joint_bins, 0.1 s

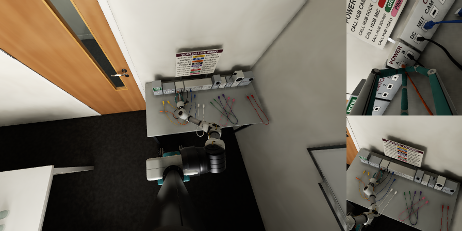R joints 30 28 -74 61 -64 -41 -51, 727 -156 43, 97 0 -25, -25 0 -97, 1, tips 0 -2 197, 7 5 199, -8 6 200. Torso joints 484. Base. Camera 27 -14 1203, 36 -4 -93, -13 -99 0

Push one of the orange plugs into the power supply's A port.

127 129 128 130 128 127 127 14 128 123 128 133 131 129 123 130 129 128 128 128 128
